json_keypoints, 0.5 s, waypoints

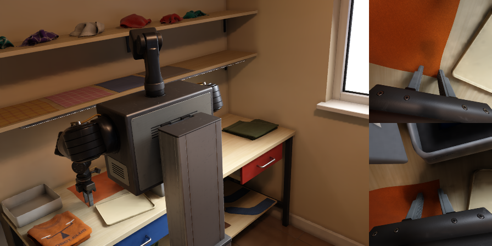R 597 -129 794, 0 -11 -99, -100 -2 0, 34. L 592 72 793, 0 0 -100, -100 -1 0, 34. Base. Camera -853 652 1746, 71 -60 -36, -67 -74 -7
{"right": {"points": [596.7, -116.3, 913.4, 624.1, -128.5, 794.1, 569.8, -129.4, 794.1]}, "left": {"points": [591.4, 71.9, 913.3, 564.6, 71.8, 793.3, 618.4, 72.4, 793.4]}, "base": [0.0, 0.0, 0.000]}

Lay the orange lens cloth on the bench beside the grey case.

{"right": {"points": [601.5, -115.7, 910.6, 622.9, -128.1, 791.3, 580.1, -128.8, 791.3]}, "left": {"points": [595.6, 72.7, 911.1, 575.4, 72.3, 791.0, 616.1, 73.1, 791.1]}}
